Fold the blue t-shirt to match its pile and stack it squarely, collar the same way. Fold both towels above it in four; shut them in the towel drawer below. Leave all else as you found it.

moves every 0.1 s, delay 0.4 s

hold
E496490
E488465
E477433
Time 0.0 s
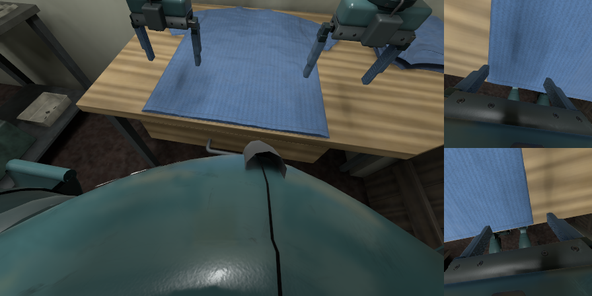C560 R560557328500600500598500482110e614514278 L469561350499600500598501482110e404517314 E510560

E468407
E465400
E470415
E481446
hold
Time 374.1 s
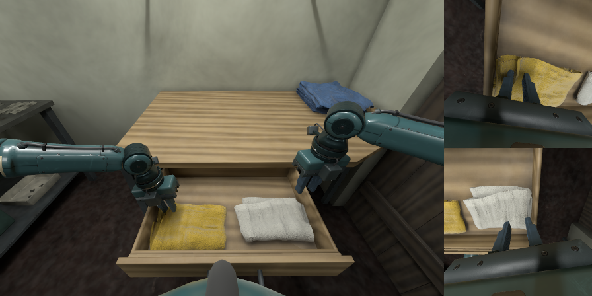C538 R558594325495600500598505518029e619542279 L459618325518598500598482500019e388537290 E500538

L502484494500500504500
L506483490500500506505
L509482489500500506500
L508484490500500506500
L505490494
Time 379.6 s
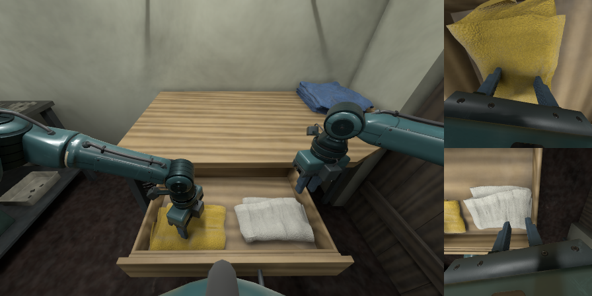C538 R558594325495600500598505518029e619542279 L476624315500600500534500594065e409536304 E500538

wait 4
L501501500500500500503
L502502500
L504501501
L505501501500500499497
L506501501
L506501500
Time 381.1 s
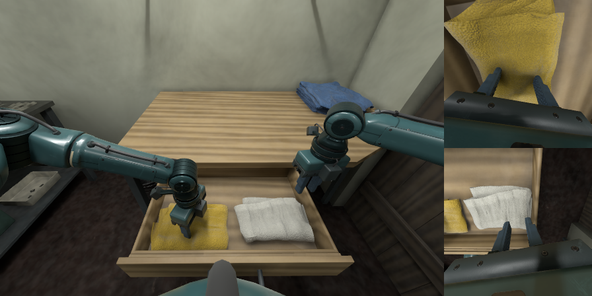C538 R558594325495600500598505518029e619542279 L478624316501600500534500594064e411537305 E500538

hold
hold
L500501500500500500497
hold
hold
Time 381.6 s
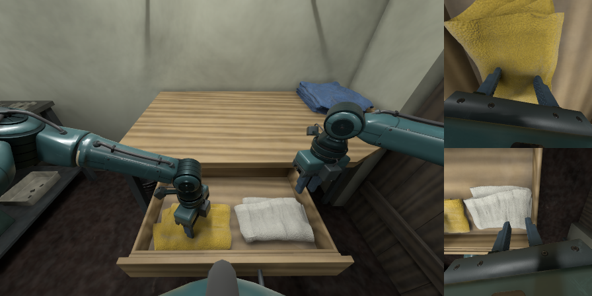C538 R558594325495600500598505518029e619542279 L480624316500600500534500594067e413537306 E500538

L501502500500500500509
L503502500
L505501500
L505501500
L505502500
L505502500
L506501500
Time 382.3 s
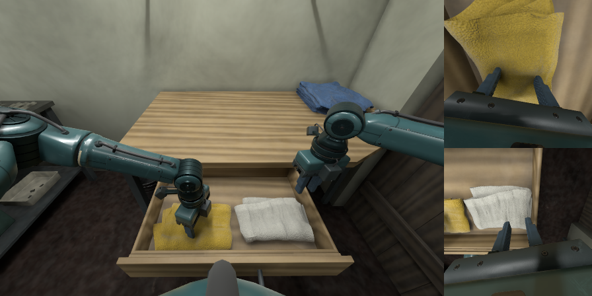C538 R558594325495600500598505518029e619542279 L481624316500600500534500594066e413537306 E500538

L506501501
L505502501
L505502501
L505501500
L504501500
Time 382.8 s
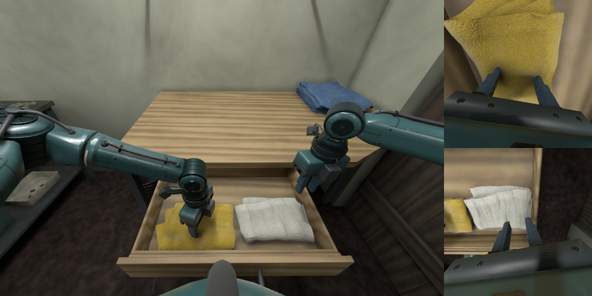C538 R558594325495600500598505518029e619542279 L483624316500600500534500594066e415538307 E500538

hold
hold
L501501499
hold
hold
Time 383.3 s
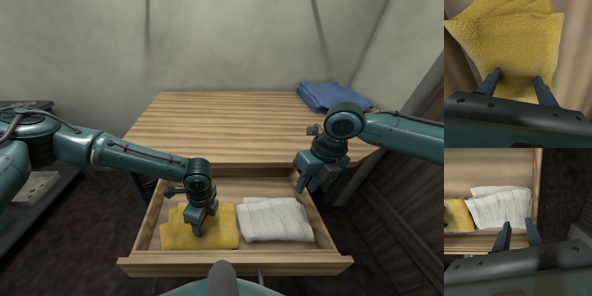C538 R558594325495600500598505518029e619542279 L485624317500600500534500594066e417538308 E500538

L500494500
L500487500
L499483500
L498483500500500500506
L490487503
L482492506500501500506
L477495507499502500500
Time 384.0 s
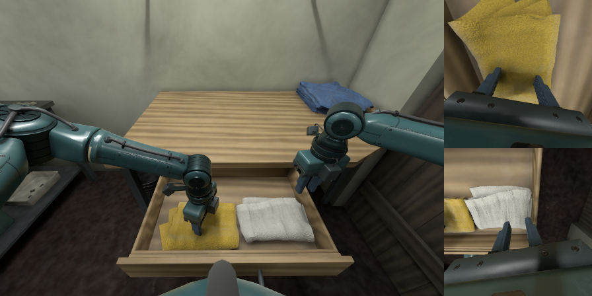C538 R558594325495600500598505518029e619542279 L486620316500600500534500594066e417537308 E500538

L476495507499502500506
L477494507500502500500e481494490
L477494507500502500505e483492490
L477495507500502500500e481496489
L477495507500502500506e482499489
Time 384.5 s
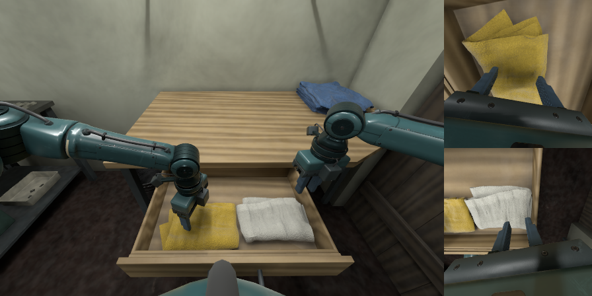C538 R558594325495600500598505518029e619542279 L478615319500600500536500593081e410534305 E500538

L477495507e484496489
L479495507500501500500e485496489
L486497504500501500500
hold
hold
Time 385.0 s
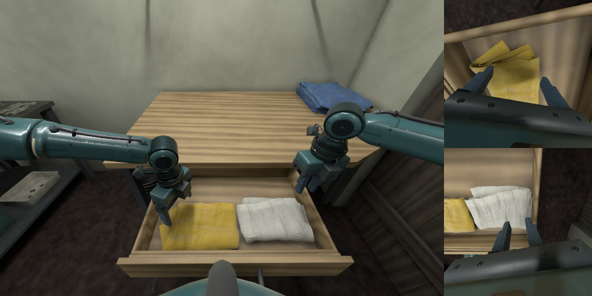C538 R558594325495600500598505518029e619542279 L466612322501600500539500592094e400532299 E500538

hold
hold
hold
L501500501
hold
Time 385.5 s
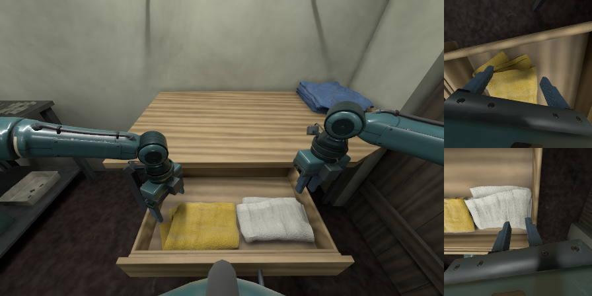C538 R558594325495600500598505518029e619542279 L461611324501600500540500592094e396530296 E500538

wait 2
L500501497501507499494
L501503495501515498489
L501503494501518498500
L501503494501518497494
L501503494502518497500
L501503494502518497495
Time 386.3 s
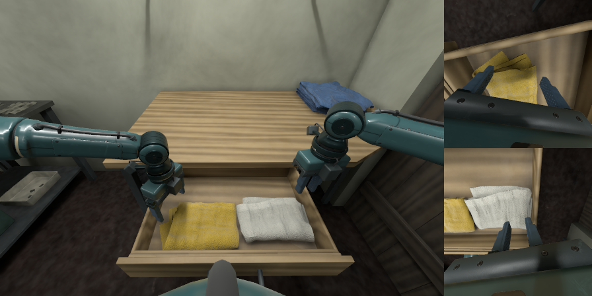C538 R557594325495600500598505518029e619542279 L461611324501600500543499590089e396531296 E500538

L501503494501518498500
L501503494501518497494
L501502494502518497500e496500496
L501502493502518497495
L501502494502518498500
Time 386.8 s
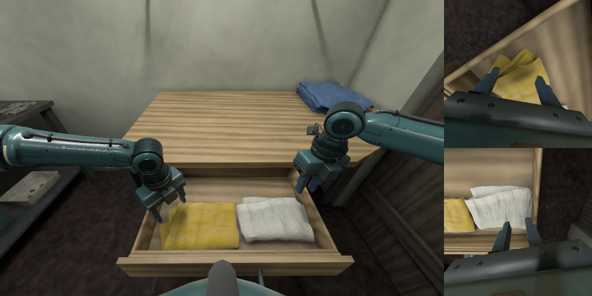C538 R558594325495600500598505518029e619542279 L462612321506600502570494571072e393532294 E500538

L501503494501518498495
L501503493501518497500
L501503493501518497494
L501503494502518497500
L501503494502517498500
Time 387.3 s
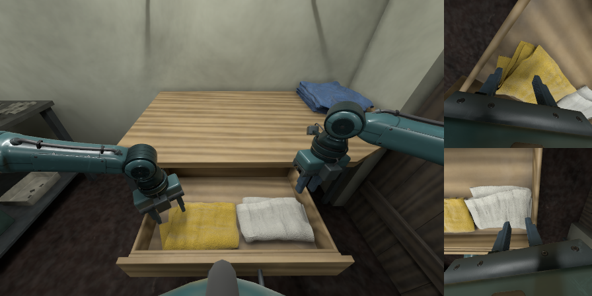C538 R558594325495600500598505518029e619542279 L462614317511599503589489544061e390533291 E500538

L500507495501512498500
L500510497500506498500e498502499
L499512499500504498500
L500512499501504499500
L500513498501504499500
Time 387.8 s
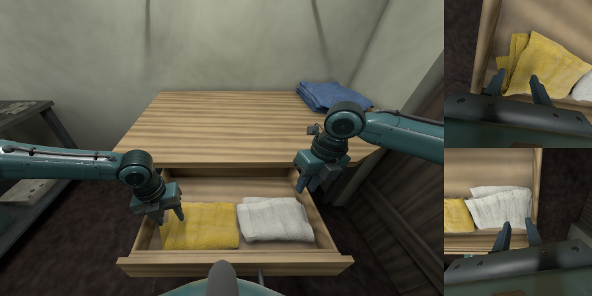C538 R558594325495600500598505518029e619542279 L463615314517599501598483512050e387535289 E500538

L500511498501503498500
L499507499
L500503500500501500500
hold
L500500500500500500500
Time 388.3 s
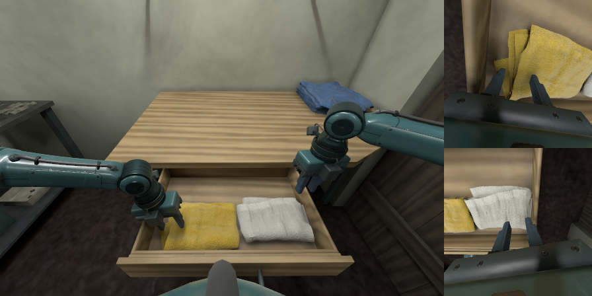C538 R558594325495600500598505518029e619542279 L463621313520598500598480502050e387538289 E500538

hold
L500501500
L500502500
L500503500
L500503500
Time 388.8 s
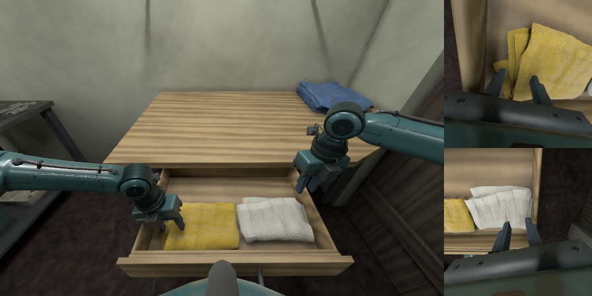C538 R558594325495600500598505518029e619542279 L463623313520598500598480501050e387539289 E500538

L500504500
L500504500
L500503499
L500503499
hold
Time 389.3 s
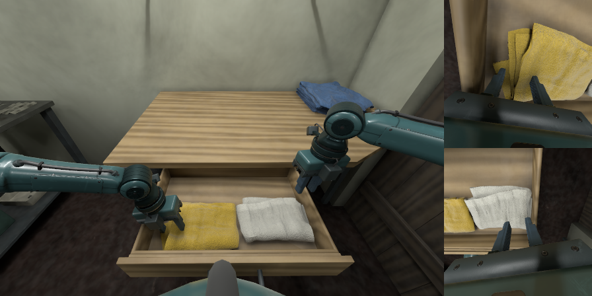C538 R558594325495600500598505518029e619542279 L463624313521598500598479501050e387540289 E500538

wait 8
L500503500500500500496
L501503500499500499500
L501503499499500498492
L502503499
L502502499500500498496
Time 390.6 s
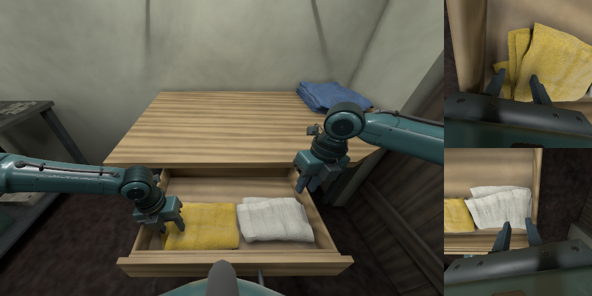C538 R558594325495600500598505518029e619542279 L463625313520598501598480501050e387540289 E500538

L503503499500500497500
L502503499500500497496
L502502499499500497500
L503502499499500497496
L503503499500500497500
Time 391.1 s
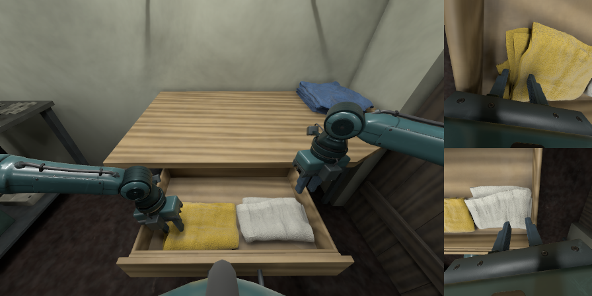C538 R557594325495600500598505518029e619542279 L464625313523597500597477500038e387541289 E500538

L503502499500500497496
hold
L503503499499500499496
L503503499
L503503499499500499496
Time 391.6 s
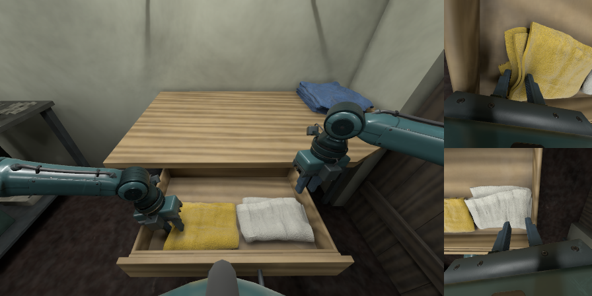C538 R558594325495600500598505518029e619542279 L465625313528596501596472500028e386542288 E500538

L504502499500500497500
L504503499500500496495
L504503498
L504503499499500498491
L504503498499500498491
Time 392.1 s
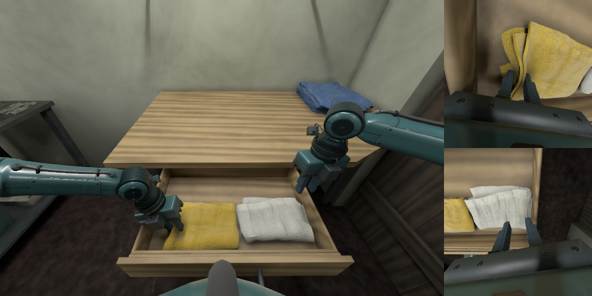C538 R558594325495600500598505518029e619542279 L466625313529596500596471501021e386542288 E500538

L504502499499500498495
L503503498499501499495
L502503499500501499495
L502503499500500499495
L502502499499500499500
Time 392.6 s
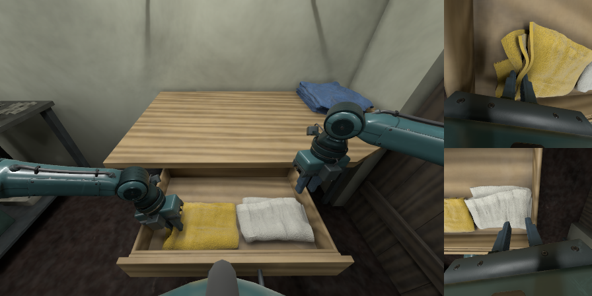C538 R558594325495600500598505518029e619542279 L467624313532595501595468501009e385542287 E500538

hold
hold
hold
hold
hold
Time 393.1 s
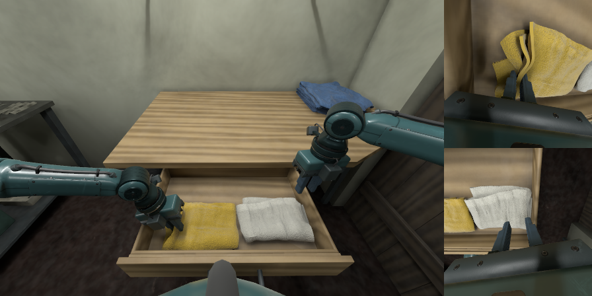C538 R558594325495600500598505518029e619542279 L467624313532595500595468501009e385542288 E500538

L502501499500500500510
L503501499500500501509
L504500499
L504499500500500501508
L504499500500500501500
L504499500500500502511
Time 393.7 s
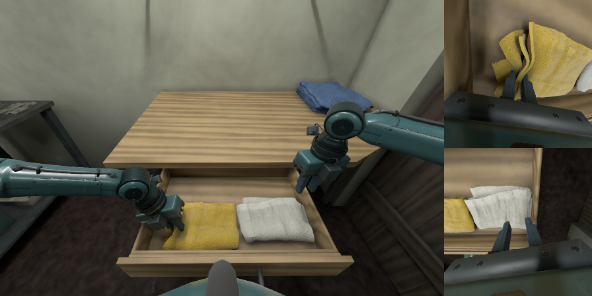C538 R558594325495600500598505518029e619542279 L468624313532595500595468501016e386542288 E500538

L504499500
L504499500500500501500
hold
L501501501
hold
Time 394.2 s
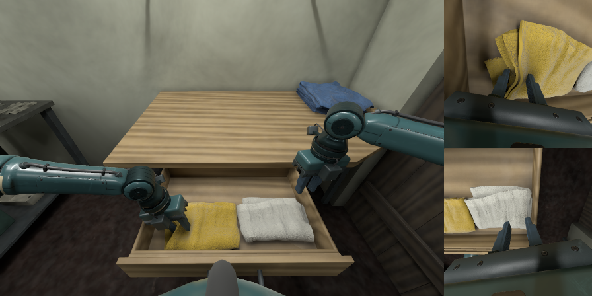C538 R558594325495600500598505518029e619542279 L470624312529596500596471501035e388542290 E500538

L500502500
hold
hold
hold
hold
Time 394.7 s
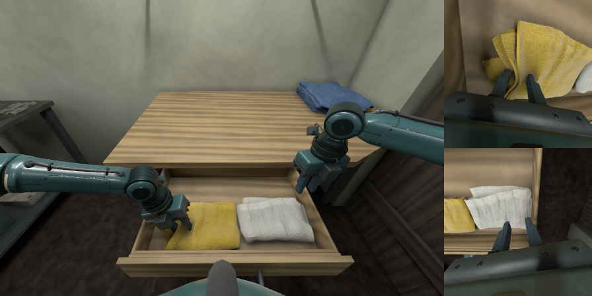C538 R558594325495600500598505518029e619542279 L470624313529596500596471501035e389542291 E500538

L500501500
L500503500
L500504500
L500504500
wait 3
L500502500
hold
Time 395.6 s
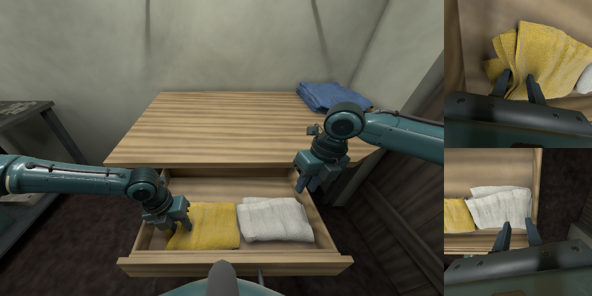C538 R558594325495600500598505518029e619542279 L470625313529596500596471501035e389543291 E500538

L500503500
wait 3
L500503500500500500497
L501502500
L501502500500500499494
L502503500500500497500
L502502499500500497497
L502502499500500497500
L502503499499500496497
L502503499499500496500
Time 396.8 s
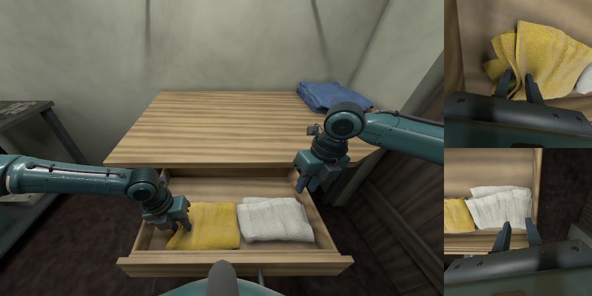C538 R558594325495600500598505518029e619542279 L471625313529596500596471501029e389543291 E500538

L502503500500500496497
L502503499500501496500
L502502499500501495497
L503503499500500495500
L502503500500500495497
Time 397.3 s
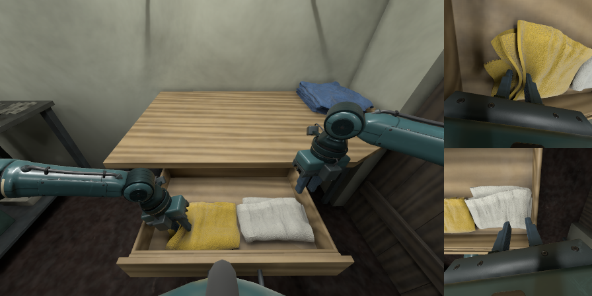C538 R558594325495600500598505518029e619542279 L471625313535594500594465501021e387544289 E500538

L502502499499500496500
L502502499499500498491
L503503500500500499491
L502502500500500500494
L501503500500500500494
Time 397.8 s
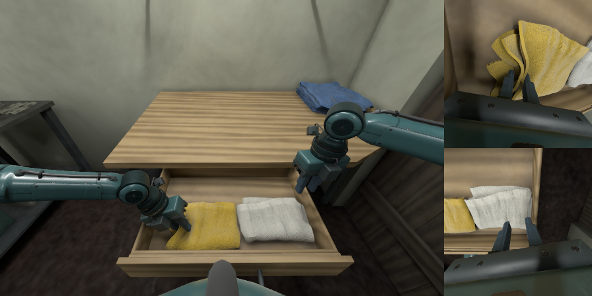C538 R558594325495600500598505518029e619542279 L472625313543590500590457500017e385545287 E500538

L500503500500500500495
L500503500500500500495
L500503500500500500495
hold
hold
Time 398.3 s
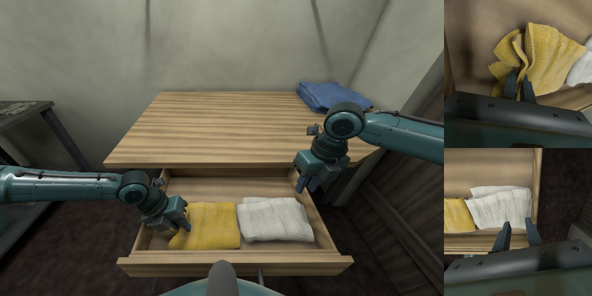C538 R558594325495600500598505518029e619542279 L473624313544590500590456500009e385546287 E500538

L499497501500500501500
L498494501500500502500
L497492501500500503500
L498490501500500503500
L497486502500501504500
L497483503500501505500
L497481502500502506500
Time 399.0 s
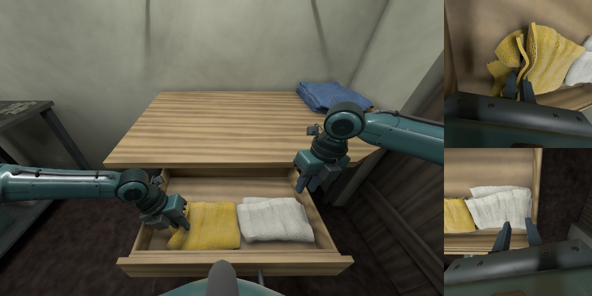C538 R558594325495600500598505518029e619542279 L472623313542591500591458501009e384545286 E500538

L497480502500502507500
L496481502501502507500
L496483502501501506500
L497489502500501504500
hold
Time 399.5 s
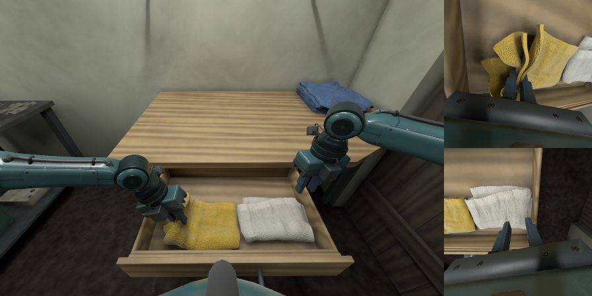C538 R558594325495600500598505518029e619542279 L471614314534594500594466499009e385540287 E500538

L500500500
hold
hold
L500500500
hold
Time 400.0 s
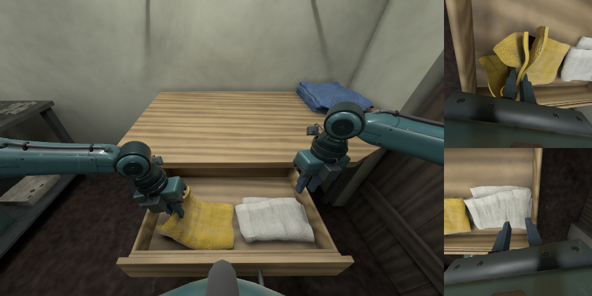C538 R558594325495600500598505518029e619542279 L469608314527596500596473497009e387536288 E500538

L498494501501501502500
L495483502501503504500e502485500
L493475504501504506500e502481500
L493473504501505507500
L493473504501505507500
L492473504501505507500
L493474504501506506500
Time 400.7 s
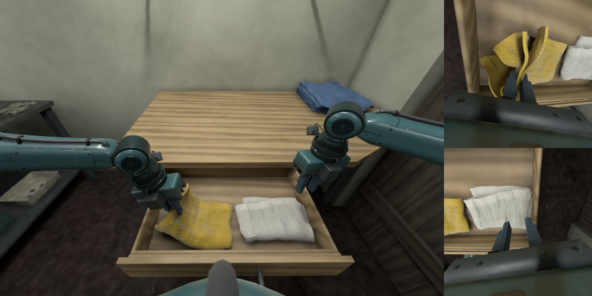C538 R558594325495600500598505518029e619542279 L468604315524597500597476495009e387533288 E500538

L494477504501507506500
L495479505501508505500
L495480505500508505500
L495480505500508505500
L495480505501508505500e505486500
